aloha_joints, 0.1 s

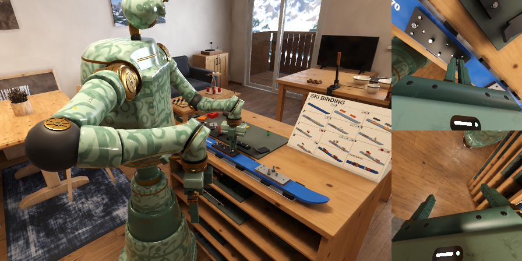R joints 11 88 -29 134 100 -90 73, 282 -371 175, 1 0 -100, -1 100 0, 110. L joints 32 20 -47 101 86 -135 -5, 397 120 75, 0 0 -100, 96 -26 0, 8. Torso joints 439. Base. Camera 357 -881 653, -12 89 -44, 99 12 -4
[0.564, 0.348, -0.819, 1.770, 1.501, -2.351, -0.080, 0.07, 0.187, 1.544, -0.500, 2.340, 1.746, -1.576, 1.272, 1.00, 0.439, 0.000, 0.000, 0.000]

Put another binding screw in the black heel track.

[0.560, 0.346, -0.818, 1.764, 1.490, -2.341, -0.091, 0.00, 0.187, 1.543, -0.500, 2.340, 1.745, -1.576, 1.272, 1.00, 0.439, 0.000, 0.000, 0.000]
